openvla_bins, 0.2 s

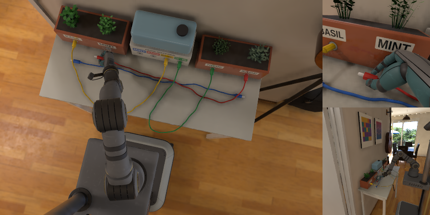R -267 -221 1152, -57 -20 80, 34 -94 0, 4, tips 13 26 104, 13 50 106, 5 36 61. Base. Camera 1138, 2 -14 -99

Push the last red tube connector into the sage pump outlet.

133 138 113 127 130 143 0 128 127 129 128 129 128 128 128 127 128 128 128
